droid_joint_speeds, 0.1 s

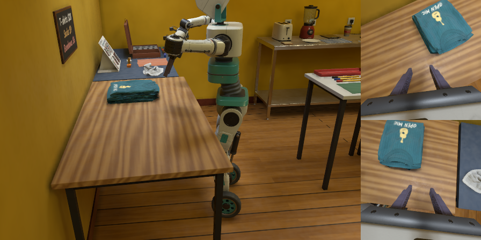R joints 124 71 -115 131 -92 72 43, 423 -254 221, 36 12 -93, 31 -95 0, 61. L joints 100 46 -87 138 -100 93 91, 382 149 220, 38 0 -92, 0 -100 0, 59. Torso joints 401. Base. Camera -17 1959 734, 16 -90 -41, -99 -17 -2

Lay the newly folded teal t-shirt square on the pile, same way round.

done
